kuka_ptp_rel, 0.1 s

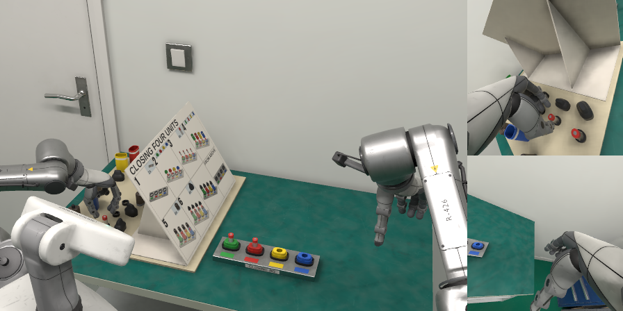R joints 94 70 -49 89 -98 95 -141, 623 -249 318, 0 0 -100, 100 0 0, 104, tips 9 -10 133, 25 112 135, 7 113 135, -11 113 131. L joints 117 126 -125 135 77 -47 27, 453 502 66, 0 0 -100, -99 14 0, 29, tips 15 -28 134, 25 -73 135, 7 -73 135, -11 -44 71. Torso joints 553. Base. Camera -204 -595 959, 64 59 -50, 68 -73 0

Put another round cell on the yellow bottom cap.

R: PTP_REL {A1 -0.11, A2 0.05, A3 0.00, A4 0.16, A5 -0.01, A6 -0.08, A7 0.09}
L: PTP_REL {A1 -2.37, A2 -0.29, A3 -0.02, A4 0.16, A5 -1.84, A6 2.43, A7 0.97}
SET_torso({t1 1.1})
